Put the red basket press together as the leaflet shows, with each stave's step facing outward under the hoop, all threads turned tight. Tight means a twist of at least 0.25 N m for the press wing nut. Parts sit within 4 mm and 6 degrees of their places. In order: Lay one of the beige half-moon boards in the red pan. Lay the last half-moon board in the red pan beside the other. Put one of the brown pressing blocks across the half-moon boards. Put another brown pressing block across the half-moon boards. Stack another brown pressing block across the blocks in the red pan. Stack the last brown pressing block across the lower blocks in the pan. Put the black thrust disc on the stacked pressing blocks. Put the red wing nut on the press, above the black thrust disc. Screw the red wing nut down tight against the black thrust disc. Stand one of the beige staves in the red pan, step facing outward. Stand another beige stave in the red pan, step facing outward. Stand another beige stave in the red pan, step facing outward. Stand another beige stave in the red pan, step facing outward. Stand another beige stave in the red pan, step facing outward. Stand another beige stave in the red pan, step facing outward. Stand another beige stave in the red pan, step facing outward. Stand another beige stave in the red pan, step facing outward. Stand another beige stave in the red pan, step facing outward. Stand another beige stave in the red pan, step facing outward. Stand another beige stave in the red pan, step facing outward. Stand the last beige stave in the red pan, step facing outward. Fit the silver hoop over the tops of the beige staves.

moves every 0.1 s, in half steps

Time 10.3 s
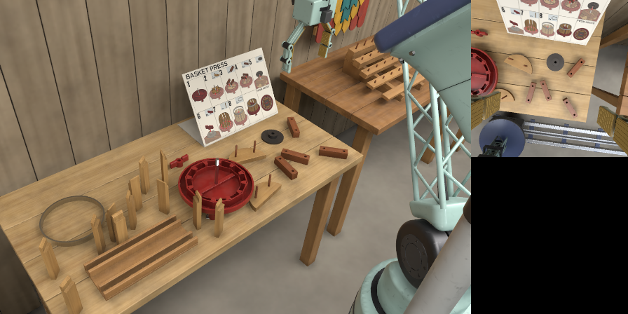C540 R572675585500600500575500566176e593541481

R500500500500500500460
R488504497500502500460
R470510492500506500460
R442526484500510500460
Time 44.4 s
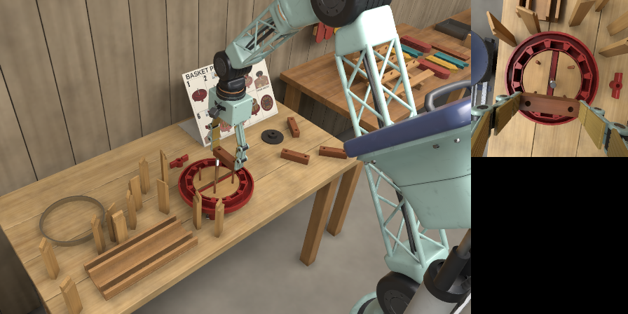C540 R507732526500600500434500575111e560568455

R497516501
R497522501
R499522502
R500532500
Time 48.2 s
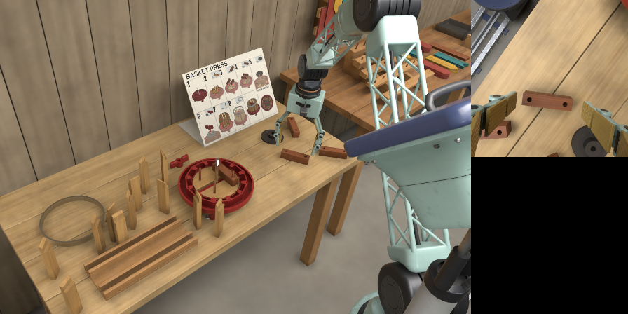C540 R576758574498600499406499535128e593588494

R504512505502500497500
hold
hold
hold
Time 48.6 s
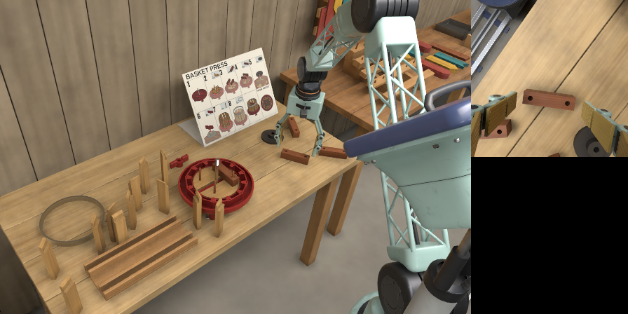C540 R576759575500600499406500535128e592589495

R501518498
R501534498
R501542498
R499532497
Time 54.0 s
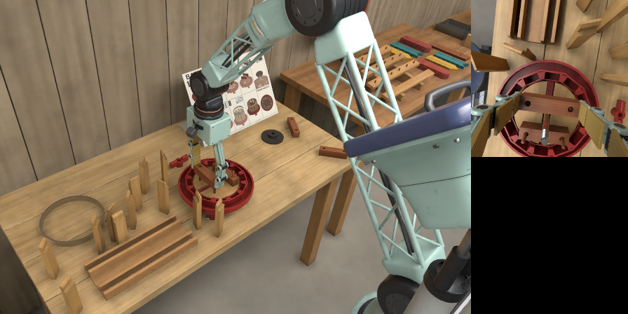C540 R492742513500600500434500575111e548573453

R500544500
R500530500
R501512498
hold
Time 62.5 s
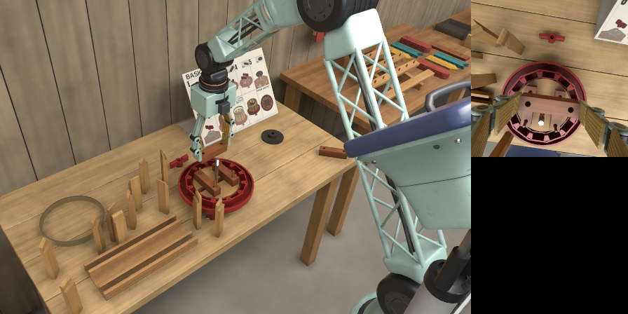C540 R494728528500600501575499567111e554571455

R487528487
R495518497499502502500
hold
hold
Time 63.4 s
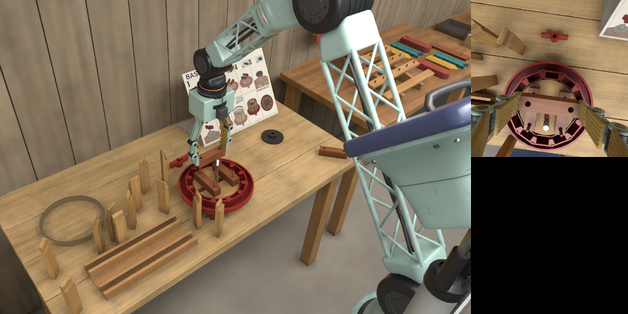C540 R493731527500600500575500566111e552573456

R500526500
R500522500
R500526500
R500530500
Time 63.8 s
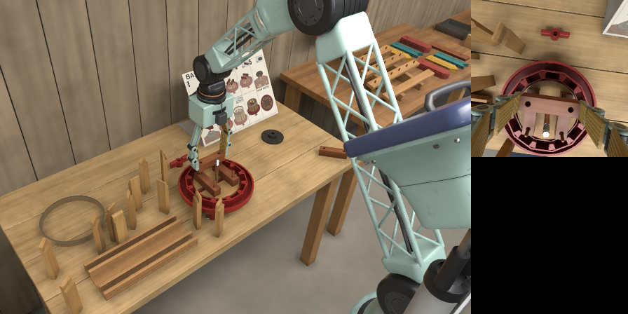C540 R493737527500600500575500566111e550575458

R500530500
R500524500
R500514500
hold
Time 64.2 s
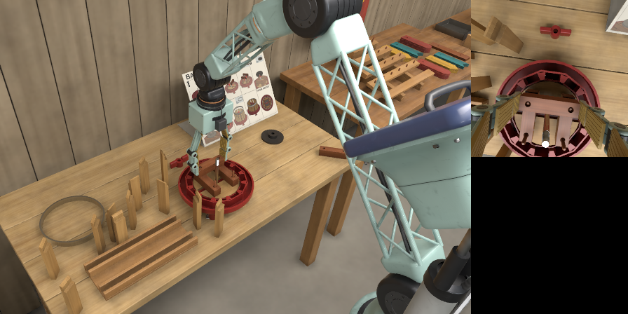C540 R493742527500600500575500566111e548577460

hold
hold
R500502500498500499517
hold
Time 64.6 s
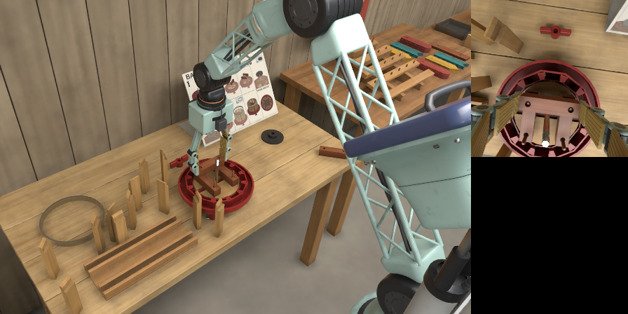C540 R493742527500600500575500566111e548577460

hold
hold
R500496500
R502480501
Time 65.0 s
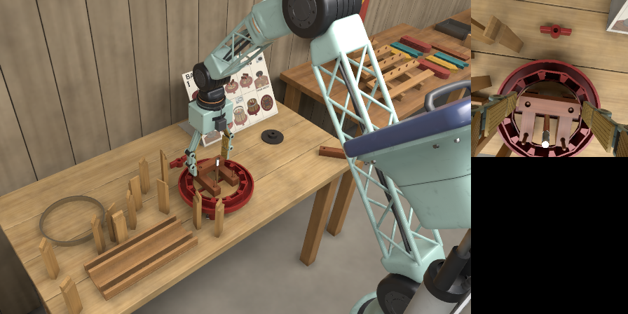C540 R493742527500600500575500566128e548577460

R505458503
R522436511500504500500
R544426519500508500500
R571426533500514500500
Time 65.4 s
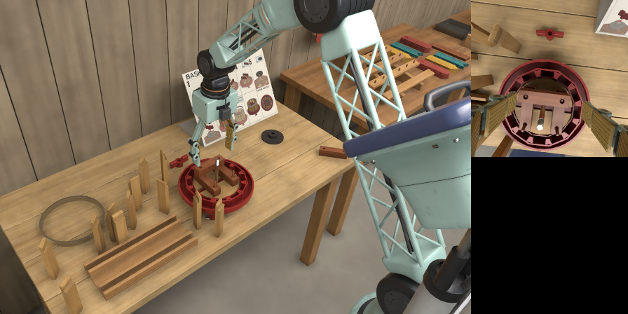C540 R497731529500600500577500564128e555572457

R593442544500520500500
R608476553498522499500
R616504555498524499500
R618528556499524497500
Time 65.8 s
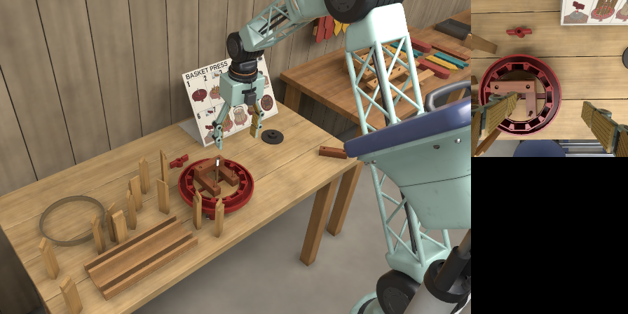C540 R518724539498600500586502551128e568568458

R619536555499524497500
R619540555502524497500
R619540555502524497500
R617538554502524497500
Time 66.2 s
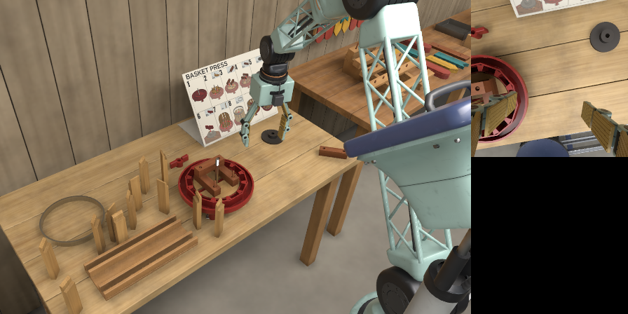C540 R543731550498600499593502536128e579570468

R616542555502524497500
R617540554502524497500
R619540555502524497500
R619540555500524496500
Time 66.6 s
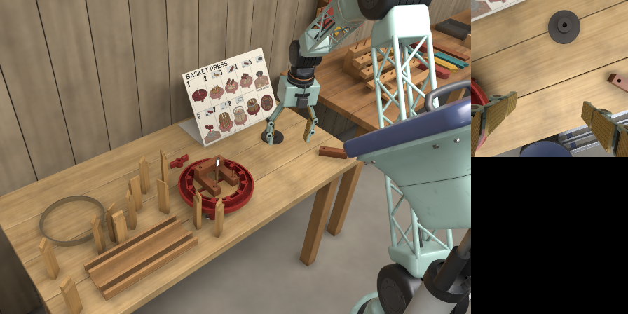C540 R564738560498600499598502521128e590575478

R618540556502524497500
R616540555503524495500
R619540555503524495500
R616540555502524497500
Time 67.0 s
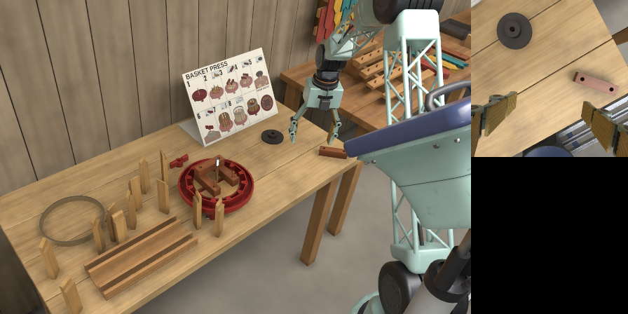C540 R591747573498600499600502502128e602581488

R614540554502522497500
R601542549502520497500
R583542540503518495500
R556538527503512495500
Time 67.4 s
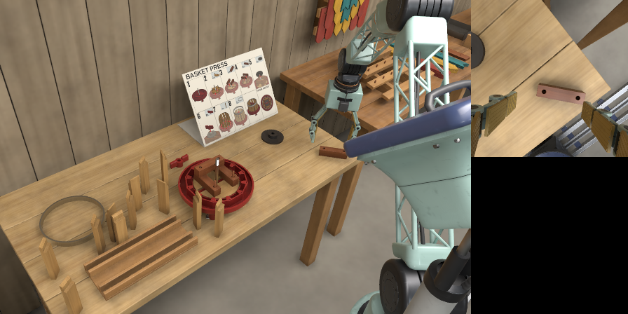C540 R610754581498600498599502489128e614590498

R530530516
R510518506504502498500
hold
hold
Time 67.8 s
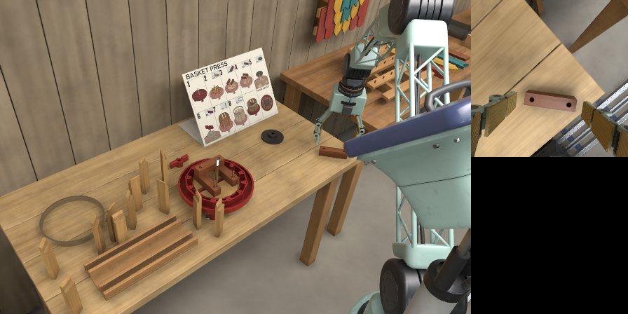C540 R616759584499600499599501484128e616592500

hold
R501518498
R502536497
R502544497
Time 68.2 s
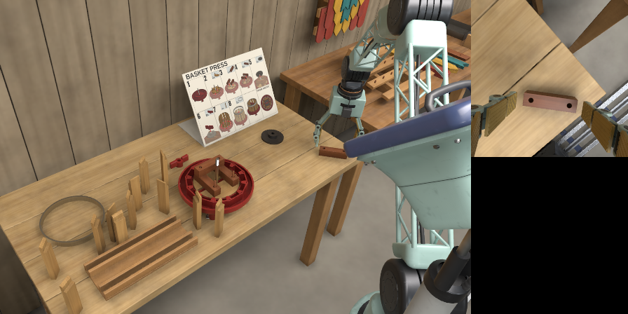C540 R616762584499600500599501485128e616594501

R501534498
R500518500
hold
hold
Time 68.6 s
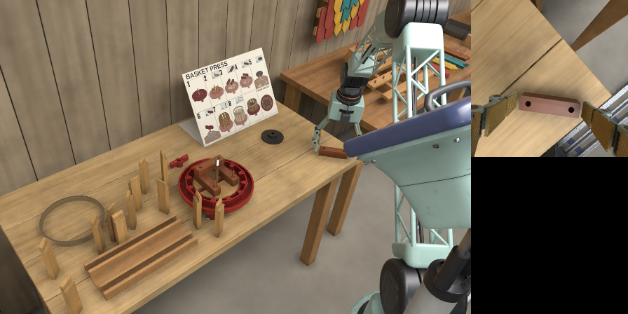C540 R616767584499600500599501485128e616596503

R500500500500500500460
R500502500500500500460
R500500500500500500460
hold
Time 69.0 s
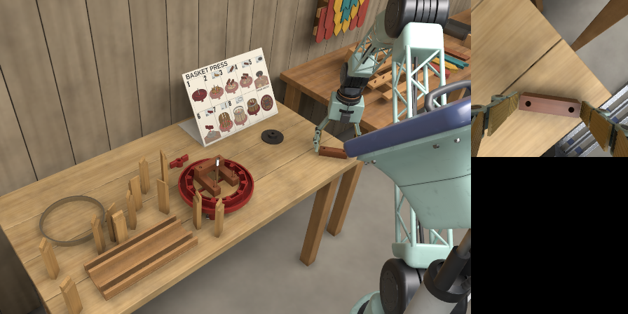C540 R616767584499600500599501485116e616596503

R500500500500500500460
R500500500500500500490
R500500500500500500490
R500500500500500500490
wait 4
R498482499
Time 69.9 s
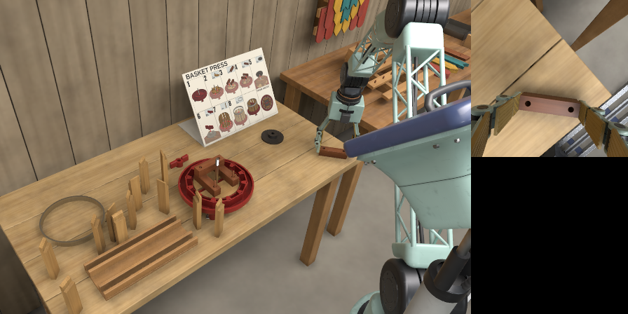C540 R616767584499600500599501485111e616596503

R494462494500498500500
R479446485500494500500
R458448473498490499500
R429454455498484499500
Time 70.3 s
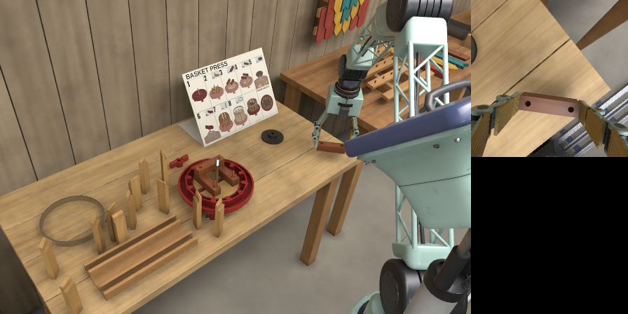C540 R610757580500600500599500490111e613589497

R406460439498480499500
R395464430498478499500
R393464429497476501500
R393464429496476502500
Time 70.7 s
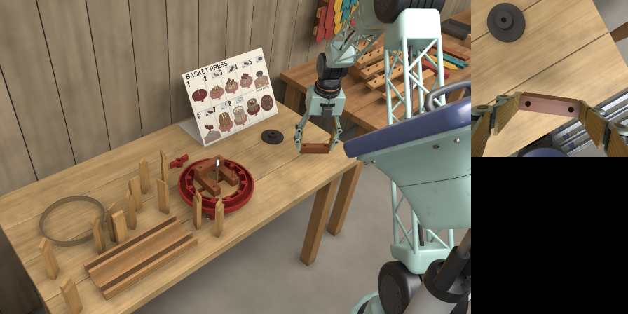C540 R589749565501600502600499506111e601579486

R392466431495476504500
R392466431496476502500
R393466429496476502500
R393464429496476502500
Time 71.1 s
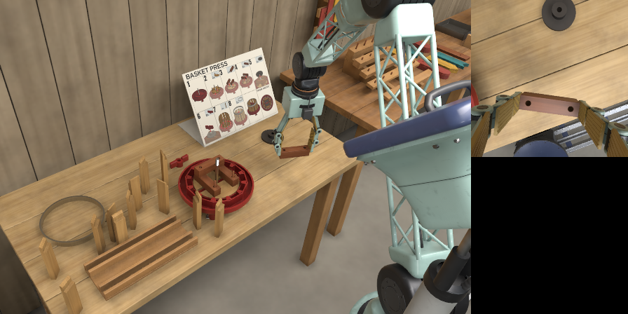C540 R567742551502600502597498523111e589572474

R394464432495476504500
R392466431495476504500
R392466431496476502500
R393466429498474503500
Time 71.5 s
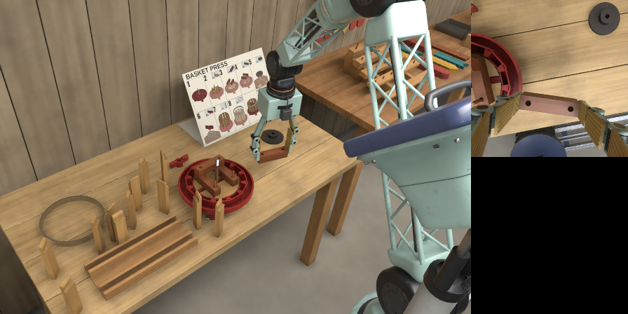C540 R545735537502600501592498540111e579566462

R393466429498474503500
R390468430495476504500
R390470430495476504500
R394476432496476502500
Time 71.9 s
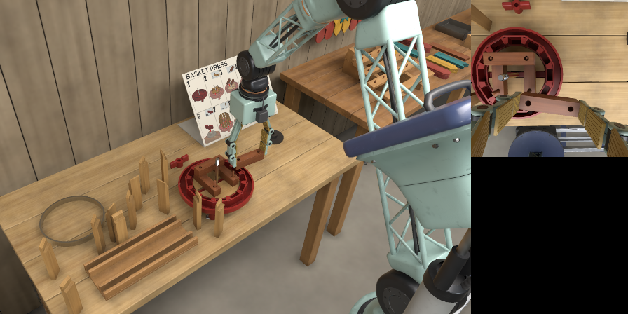C540 R525729524501600501584498554111e570563451

R401480436498478503500
R419498449496482502500
R443512463495488504500
R466526480495494504500
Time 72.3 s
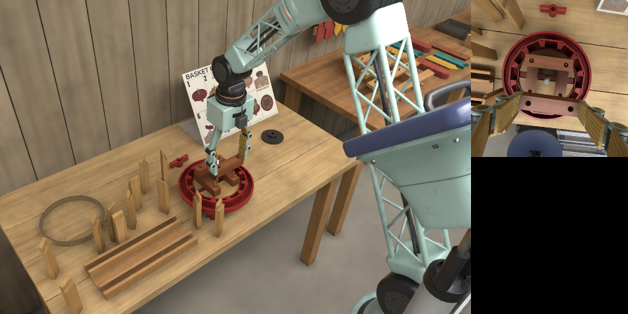C540 R508728512501600500576499565111e562563445

R483528490497496505500
R494520499
hold
hold
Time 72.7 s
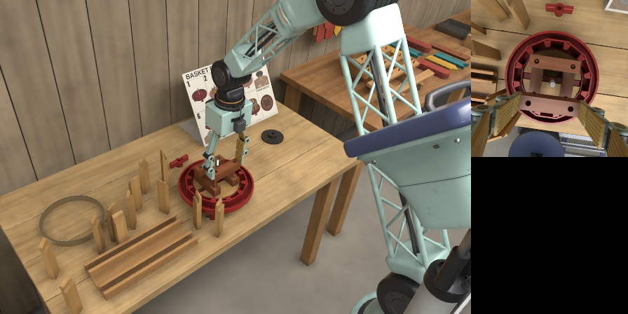C540 R506731511499600500575501566111e560564447

R499512502
R498522503501502498500
R498532503
R500532500
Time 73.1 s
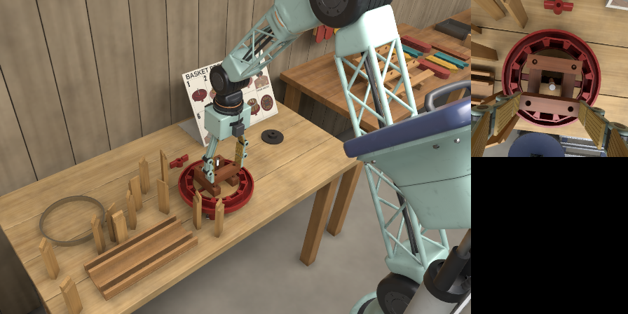C540 R506736512500600500576500565111e558566449

R500534500
R500532500
R500520500
hold
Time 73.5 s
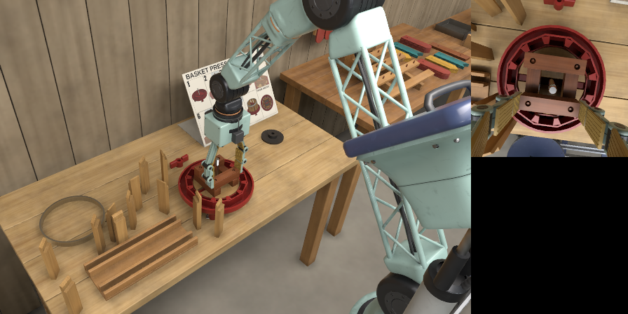C540 R506742512500600500576500565111e556569452

R500500500
hold
R500500500500500500517
hold
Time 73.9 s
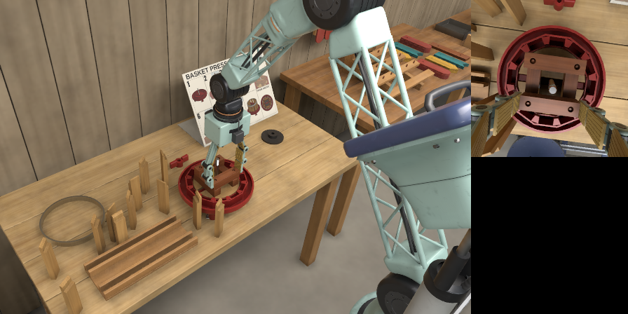C540 R506742512500600500576500565118e556568452

hold
hold
R500498500
R500482500
